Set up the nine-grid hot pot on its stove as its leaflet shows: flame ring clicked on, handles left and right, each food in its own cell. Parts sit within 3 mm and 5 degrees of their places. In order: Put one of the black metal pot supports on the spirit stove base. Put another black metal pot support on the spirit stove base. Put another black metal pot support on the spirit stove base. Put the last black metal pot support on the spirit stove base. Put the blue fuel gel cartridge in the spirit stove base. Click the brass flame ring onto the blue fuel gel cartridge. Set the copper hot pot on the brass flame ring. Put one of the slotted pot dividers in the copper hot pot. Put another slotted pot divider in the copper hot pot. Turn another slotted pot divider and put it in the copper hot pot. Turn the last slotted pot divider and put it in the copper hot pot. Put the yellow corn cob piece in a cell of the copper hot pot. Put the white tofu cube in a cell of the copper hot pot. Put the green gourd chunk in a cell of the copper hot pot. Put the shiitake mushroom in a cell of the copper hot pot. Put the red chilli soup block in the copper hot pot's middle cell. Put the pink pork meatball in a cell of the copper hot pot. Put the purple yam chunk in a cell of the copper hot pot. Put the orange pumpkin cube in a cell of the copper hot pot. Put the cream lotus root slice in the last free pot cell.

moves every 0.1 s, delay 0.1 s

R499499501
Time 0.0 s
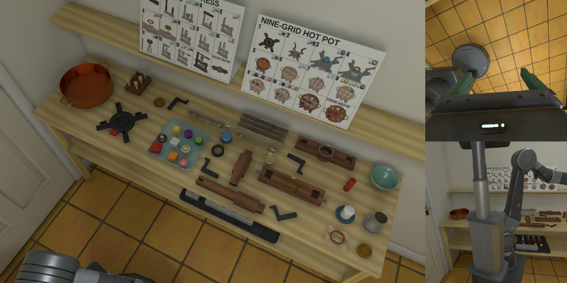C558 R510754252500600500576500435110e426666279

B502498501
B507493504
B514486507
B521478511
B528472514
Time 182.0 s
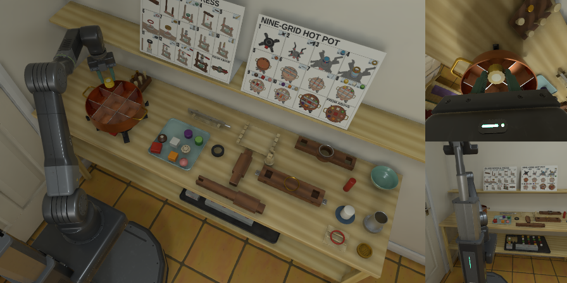C558 R384784512504599487594500533041e372695433

hold
hold
hold
hold
hold
hold
R501498498
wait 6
R501500499500501500500
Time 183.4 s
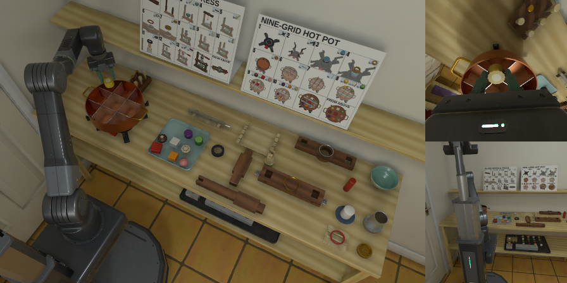C558 R384784512504599487594500533041e372695433

R502502500
R502510500
R501519499
R500525498
R500525498
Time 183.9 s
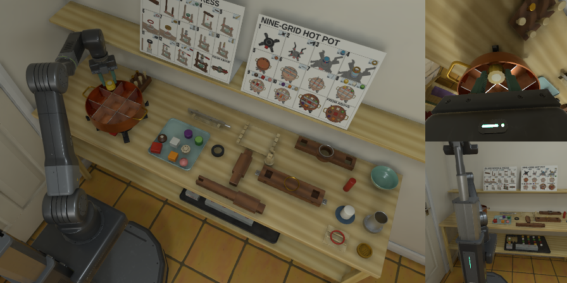C558 R385792513504599487595500532041e372698435

R501522499
R501518499
R501514499
R500510499500500500510
R500505498501500500503
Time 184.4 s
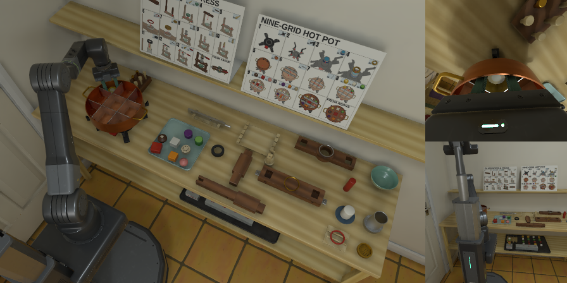C558 R385801513504599486595500532041e372701439

hold
R500500499500500500500
hold
hold
hold
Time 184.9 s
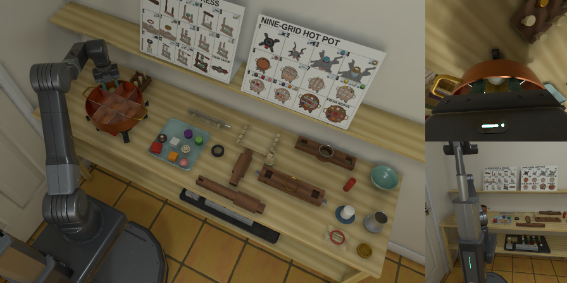C558 R385802513505599487595500532044e372701439

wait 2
R501492499
R501485499
R500480499
R500479498
R500478498
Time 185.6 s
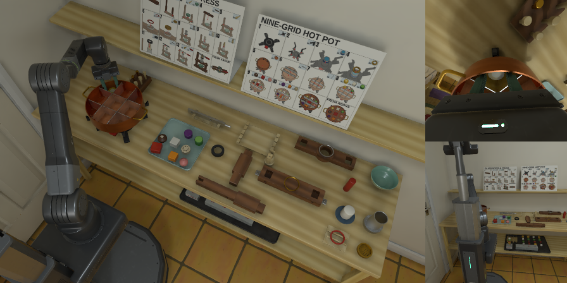C558 R385796513505599487595500532044e372699436

R501478498500501500509
R503474497500504500500
R507471494500507499500
R518471486501510499500
R530475477501514499500
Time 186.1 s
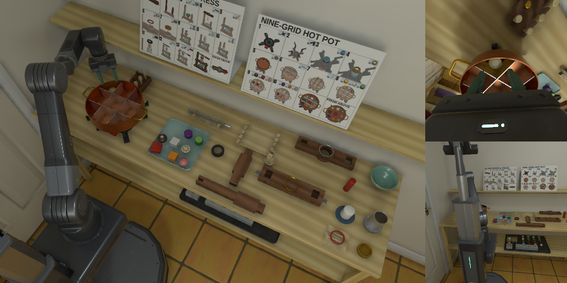C558 R387782511505599487597499525053e374693430

R541484467501521499500
R548494462501528499500
R551499460502535498500
R550499461502541498500
R547499463502544497500
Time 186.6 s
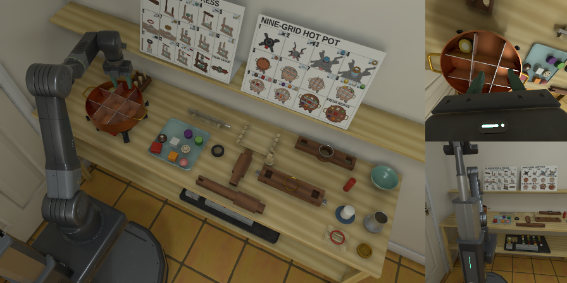C558 R410777493500599489597497475053e386682417

R545500465502545497500
R542502467502545497500
R541505468502545497500
R541512468502545497500
R541519468502545497500
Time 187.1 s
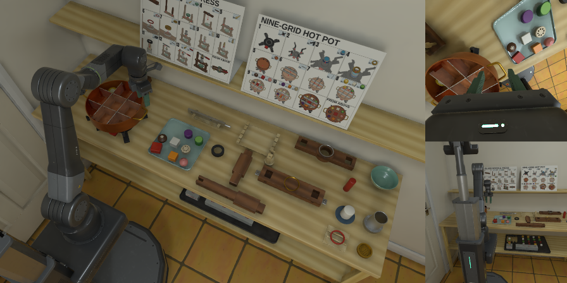C558 R434779475498600494545496411053e396677407

R540528469502543497500
R539537471502540498500
R535547474502534498500
R529551477501528498500
R521551483501521498500
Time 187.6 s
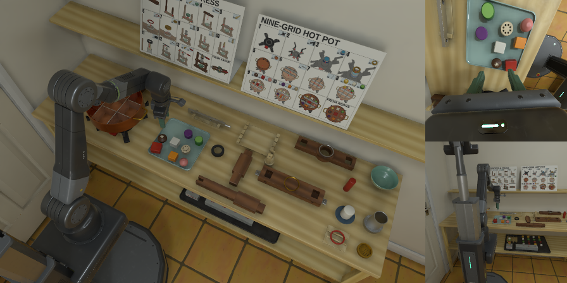C558 R455799460498600499473499404053e409682409

R514547488501515498500
R507536493501509499500
R502524497500505499500
R500512499500502499500
R499504500
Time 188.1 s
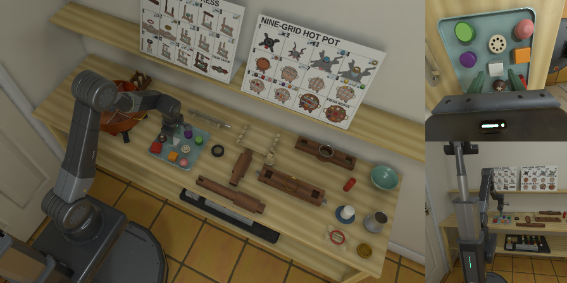C558 R461819456500600500453500412053e416690416

hold
hold
hold
hold
R499499500
hold
R499499500
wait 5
R498506499500501500500
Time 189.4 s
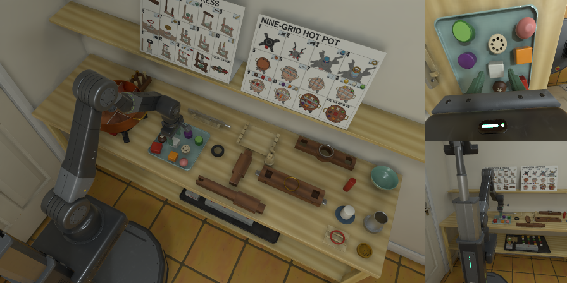C558 R460819456500600500454500411053e416690416

R498513500500501500497
R499515500
R499512500
R499507499
R499501499500500500497
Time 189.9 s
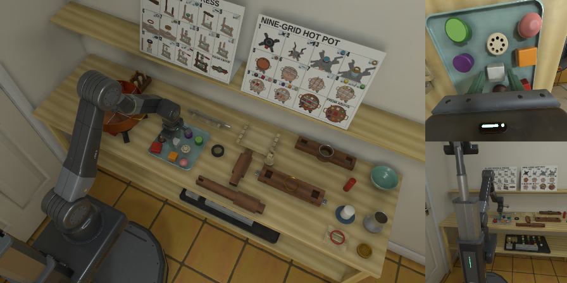C558 R460826456500600500453500412050e417693420

hold
R500499500501500500497
hold
R500499499500500500497
R499499499
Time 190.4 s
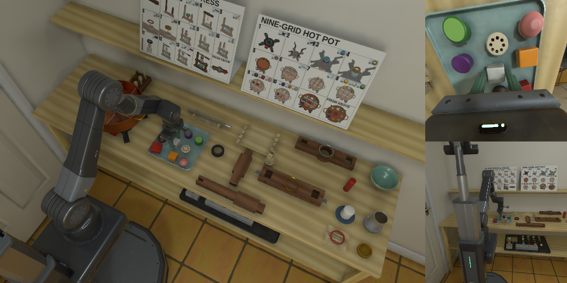C558 R460826456500600500453500412041e418693420

R499499500500500500497
hold
R500499499500500500497
hold
hold
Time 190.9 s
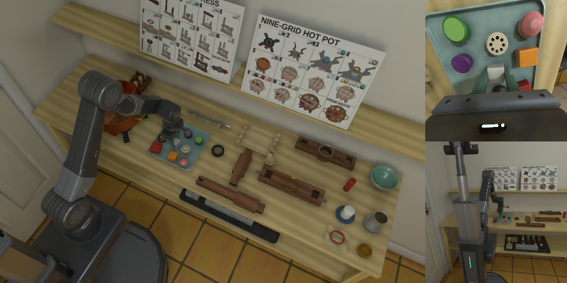C558 R460826456500600500453500412036e418693420

R499500500500500500497
hold
hold
hold
R499489499
R499476500500499500497
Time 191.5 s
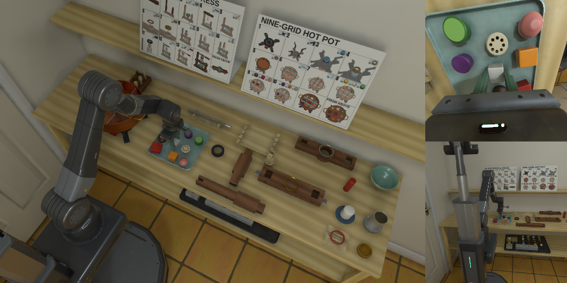C558 R460825456500600500453500412034e417692419

R497463501500496500496
R494455504500493500508
R489446508500488500500
R483439513500483500508
R479438517500476500500
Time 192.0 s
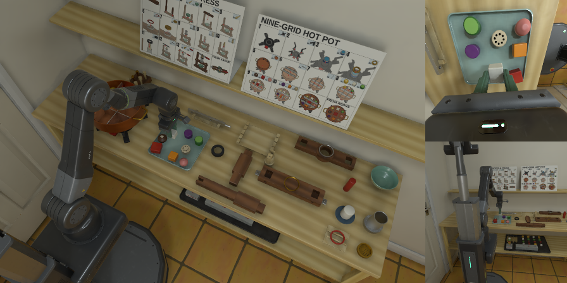C558 R457802459500600500466500406032e407681408

R474441521500471500500
R468447526500465500500
R462455532500461500500
R456470538500459500500
R451482541500458500500
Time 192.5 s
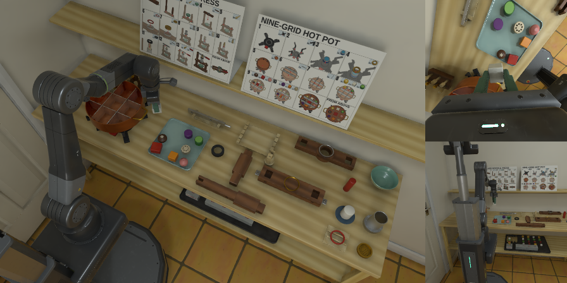C558 R440774474501600500527500404032e394675403

R448492543500461500500
R448497543500465501500
R448501544500470501500
R450504542500476500500
R459516534500482500500
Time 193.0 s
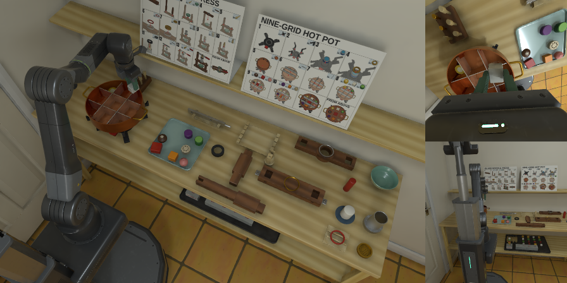C558 R412771497500600500580499441032e384681416

R471528524501487501500
R485530513501492501500
R495524503501496500500
R500513499
R501504498
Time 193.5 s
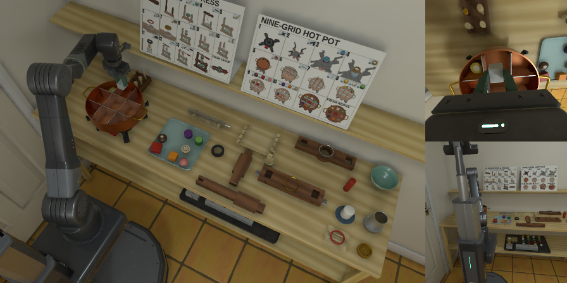C558 R401784507500600500590500456032e381687424

hold
R500499499
hold
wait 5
R501499498
hold
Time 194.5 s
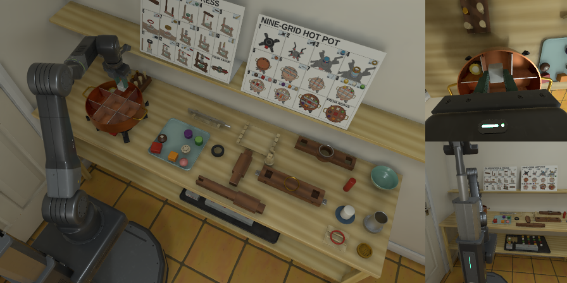C558 R401785507500600500590500456032e381687424

R501499498
hold
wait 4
R502500500
R503502500500500501500
R502511499
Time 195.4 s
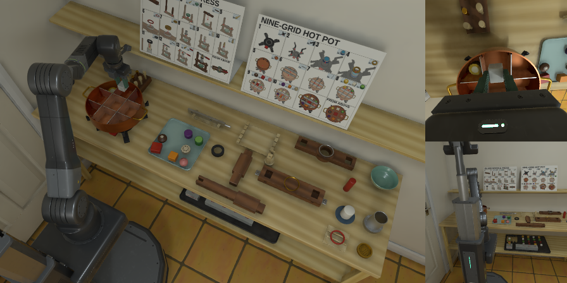C558 R402785507500600500590500456032e381688425

R500520499
R500525499
R500525499
R501521498
R500516498
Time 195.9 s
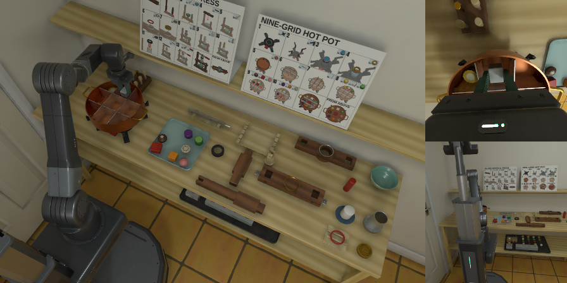C558 R402798507500600500590500456032e382692429

R500512499
R500510499500500500510
R500506499
hold
hold
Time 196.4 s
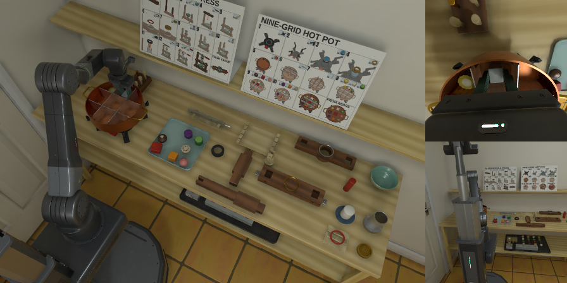C558 R402802507500600500590500456038e382693431

hold
hold
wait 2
R501491499
R501483499
R500479499
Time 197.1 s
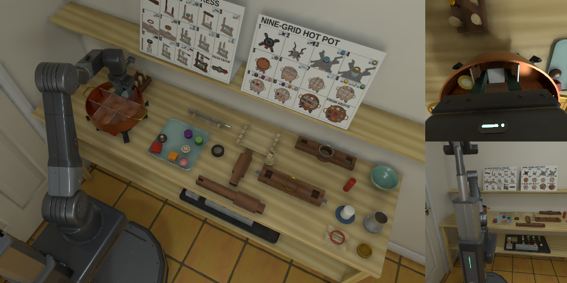C558 R402800507500600500590500456042e382692430

R500480499
R500480499
R502481498500500500513
R507482497500501500500
R514482495499502500500
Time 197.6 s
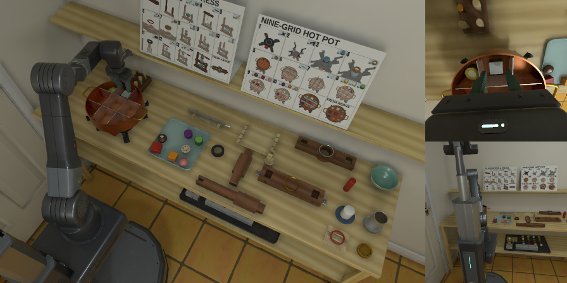C558 R402790506500600500590500456042e382689426

R525485491499503500500
R536490487499505500500
R547497481498507500500
R555503476497508500500
R558509472496508501500
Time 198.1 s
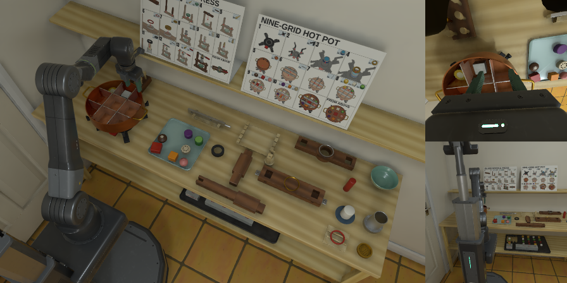C558 R421785500499600497585499448055e392687423

R557514468495509501500
R554519465495510502500
R552522463496510502500
R550524462496509502500
R547526460496510503500
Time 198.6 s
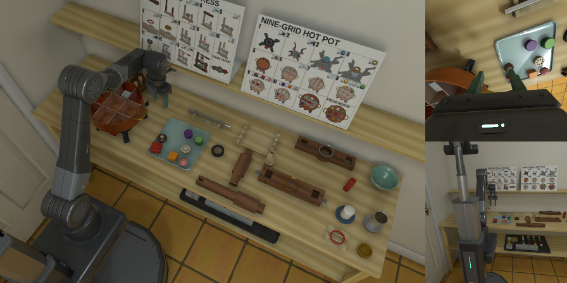C558 R451795482494599490575497434055e409692422

R545528460496510503500
R544529460497510503500
R543530462498510502500
R542530466499509501500
R538526478501507500500
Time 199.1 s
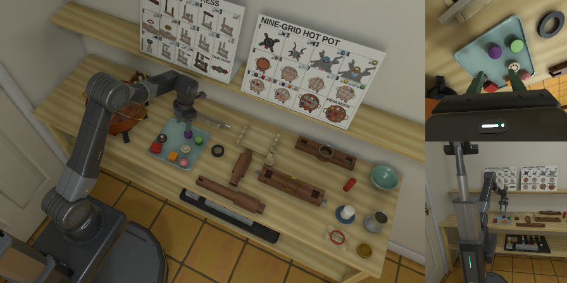C558 R475811462486598486561497421055e428700421

R533520490503505499500
R523513501504503497500
R513508507503501497500
R505503506502500498500
R501500502
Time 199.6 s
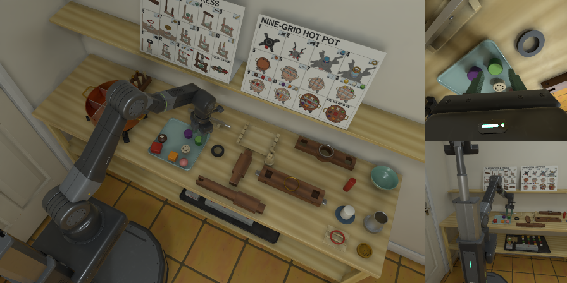C558 R489820460488599492556500417055e435706421

hold
R499499500
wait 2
R499499500
R498499501
hold
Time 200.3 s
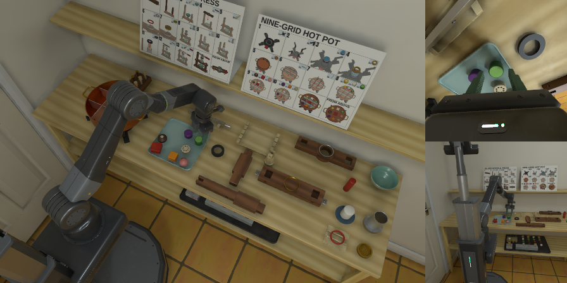C558 R489820460488599492556500417055e435706421

hold
R499499499
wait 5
R500506499
R500513499500500499495
R500514499
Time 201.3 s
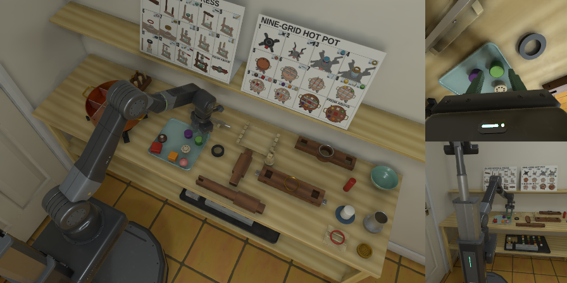C558 R489822460488599492556500417055e436708422

R499511499
R499506499500500500495
hold
R499499500500500500495
hold
